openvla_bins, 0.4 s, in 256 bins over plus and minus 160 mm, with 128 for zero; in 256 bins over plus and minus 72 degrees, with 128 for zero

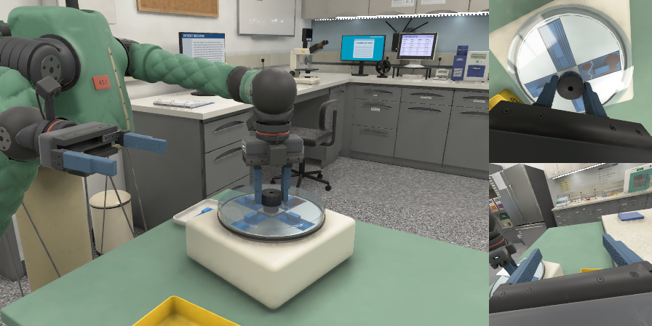R -155 -11 542, 93 17 -31, -35 26 -90, 110. L 54 66 769, 0 95 30, 98 -6 18, 43. Camera 441, 0 -95 -30

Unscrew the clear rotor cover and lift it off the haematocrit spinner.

128 128 128 128 128 128 255 128 128 128 127 57 106 78
